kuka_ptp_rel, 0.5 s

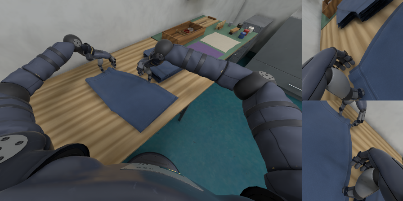R joints 81 7 -83 83 67 -60 22, 546 141 67, 0 0 -100, 57 82 0, 54, tips 15 12 125, 21 81 126, 4 81 126, -13 81 122, -28 84 109. L joints 58 62 -53 79 91 -60 -30, 608 397 35, 4 1 -100, -80 60 -3, 61, tips 16 -6 124, 21 -82 125, 4 -82 125, -12 -82 122, -28 -83 109. Torso joints 587. Base. Head 12 56. Camera 120 15 486, 55 12 -83, 21 -98 0

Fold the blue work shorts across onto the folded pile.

L: PTP_REL {A1 -0.13, A2 2.28, A3 1.99, A4 4.29, A5 6.28, A6 -5.73, A7 -8.65}
L: GRIP(54.1)
L: SET_thumb({thumb_x -0.7, thumb_y -5.0, thumb_z -0.2})
